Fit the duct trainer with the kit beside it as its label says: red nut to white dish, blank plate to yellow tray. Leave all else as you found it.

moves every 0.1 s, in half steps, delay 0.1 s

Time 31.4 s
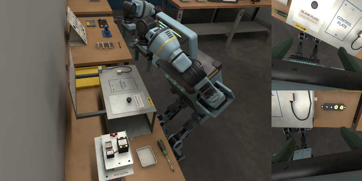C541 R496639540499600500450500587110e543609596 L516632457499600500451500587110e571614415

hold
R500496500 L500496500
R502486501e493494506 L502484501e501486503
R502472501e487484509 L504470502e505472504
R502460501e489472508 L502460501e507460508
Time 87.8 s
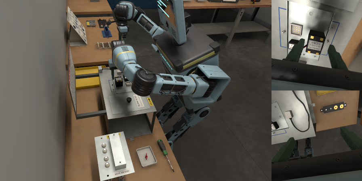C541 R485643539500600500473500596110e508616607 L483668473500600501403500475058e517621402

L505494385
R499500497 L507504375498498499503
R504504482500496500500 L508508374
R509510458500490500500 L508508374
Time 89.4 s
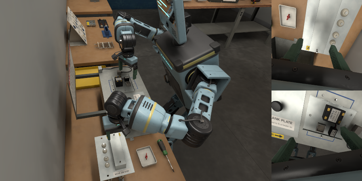C541 R498661465500600500426500567110e484608541 L488673366500600501404501473065e563630349

R515540388500474500500 L501500465
R511540395498476499500
R508534416497482501500e518520423 L500500500
R505524441497486501500
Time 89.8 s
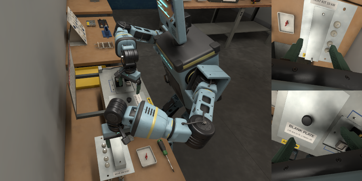C541 R501668445500600501416500555110e486614523 L488673361500600500404500473065e564631349

R501512470
R498506490499498502500
hold
R499498502
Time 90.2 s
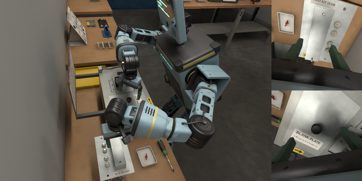C541 R501671439499600500414499550110e488615515 L488673361500600500404500473065e564630349

R499500502500500500461
R500512500
R499530497500500500460
R499544497499500502460
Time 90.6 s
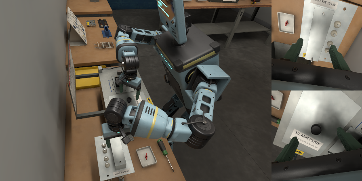C541 R501673439499600500414499550087e488616515 L488673361500600500404500473065e564630349

R499552497499502502468
R500546500
R500532500
R500516500
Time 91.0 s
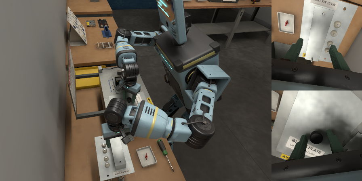C541 R501683438499600500414499551048e487622514 L488673361500600500404500473065e564630349

R500506500
hold
hold
R500500500500498500500
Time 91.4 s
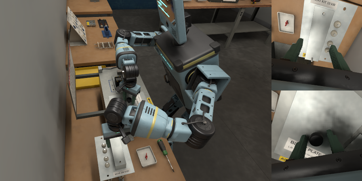C541 R501684438499600500414499551048e487623514 L488673361500600500404500473065e564630349

R501502498500498500460
R501502498500500500460
R500500500500500500461
hold
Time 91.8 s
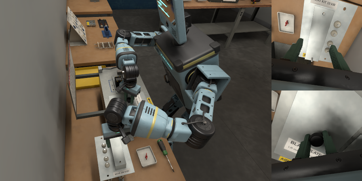C541 R501684438499600500414499550029e487623514 L488673361500600500404500473065e564630349

R500496500
R500478500e504480502
R500454500
R498426504
R494408513
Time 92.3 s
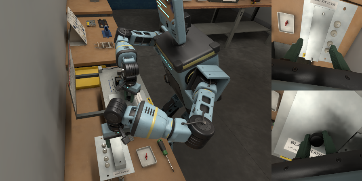C541 R501678438499600500414499550029e488618515 L488673361500600500404500473065e564631349

R482416534
R467436557e487470560
R453464586e479480587
R444486606e476492608
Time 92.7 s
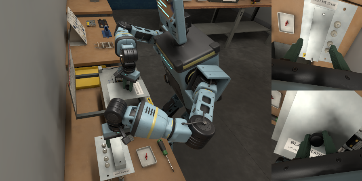C541 R496662448498600499414499550029e485611528 L488673361500600500404500473065e564630349

R440498615e478508618
R437498616e487510618
R437500616e496512613
R437498616e504516614
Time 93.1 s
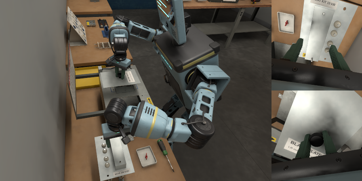C541 R482661473498600499414499550029e482613553 L488673361500600500404500473065e564630349

R439500617e511520609
R437498616e520516604
R437500616501500498500e524520595
R437498616e529518589
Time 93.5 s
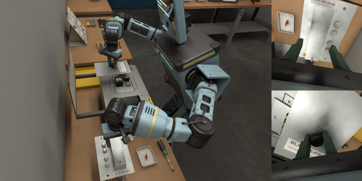C541 R469662499499600499413499550029e486618576 L488673361500600500404500473065e564631349

R437498616e532516579
R437498616e533516571
R439500617e533514562
R438500614
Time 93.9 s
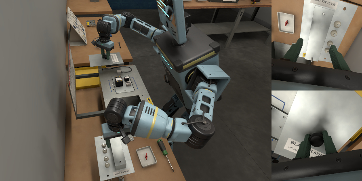C541 R455662524500600499413500550029e493621593 L488673361500600500404500473065e564631349

R440502611
R440510605
R443524590
R446542574e506516511
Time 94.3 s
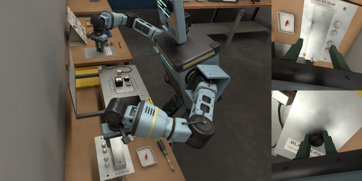C541 R443663546500600499413500550029e497624599 L488673361500600500404500473065e564630349

R450564556e497516501
R454582538
R458600518
R463616505
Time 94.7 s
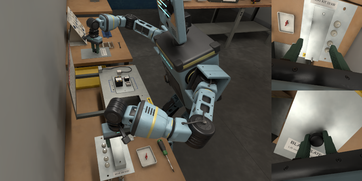C541 R432676559500600499414500550029e498629600 L488673361500600500404500473065e564630349

R462624496
R464626492e471544462
R465624490e470544455
R468616492e473550454
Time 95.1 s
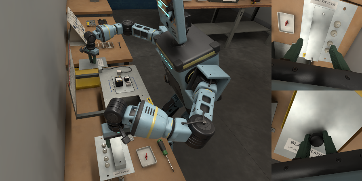C541 R423706560500600500414500550029e491641592 L488673361500600500404500473065e564630349

R475590493e479544459
R484562492e485532466
R491528491
R498508495
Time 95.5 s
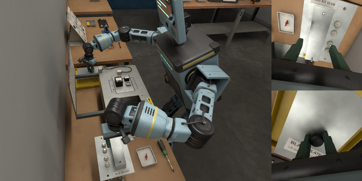C541 R418724559500600500414500550029e488648585 L488673361500600500404500473065e564630349

hold
hold
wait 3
R499496497
hold
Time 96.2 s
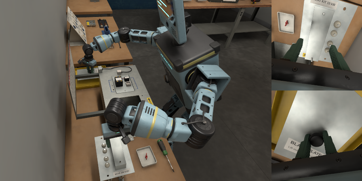C541 R418725559500600499414500550029e488649585 L488673361500600500404500473065e564630349

hold
hold
R500518500500502500500
R498538499
R498546499
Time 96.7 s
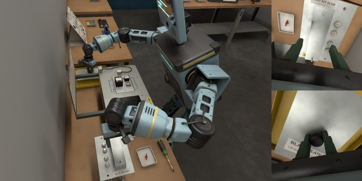C541 R418727559500600499414500551029e487651583 L488673361500600500404500473065e564630349

R499540502
R501530503
R500518500
hold
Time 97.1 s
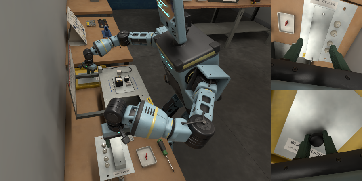C541 R418736559500600499414500551029e487655581 L488673361500600500404500473065e564630349

R500500500
hold
hold
L499518502
L498538504
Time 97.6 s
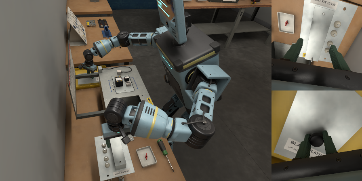C541 R418736559499600500414500551029e487655581 L488673361500600500404500473065e564630349

L498550504
L499550502
L500542500
L500530500
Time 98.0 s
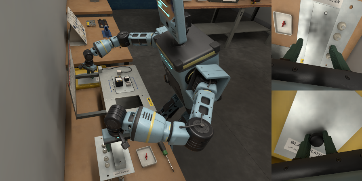C541 R418736559499600500414500551029e487655581 L488685362500600500404500473065e564635349

L500516500
hold
hold
hold
R500500500500500500519 L500500500500500500460
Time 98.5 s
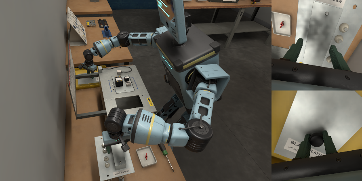C541 R418736559499600500414500551029e487655581 L488687362500600500404500473065e564636348

L500500500500500500460
L500500500500500500460
L500500500500500500490
R501490498 L500490500500500500490
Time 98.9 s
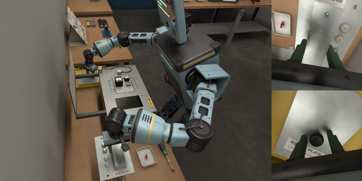C541 R418736559499600500414500551048e487655581 L488687362500600500404500473048e564636348

R501472498 L502472501500500500490
R504452500500496500500 L505442503499502502500
R513438501500488500500e506460529 L513410506500506504500e510464498
R528442502500472500497 L520384509501512503500e512458499
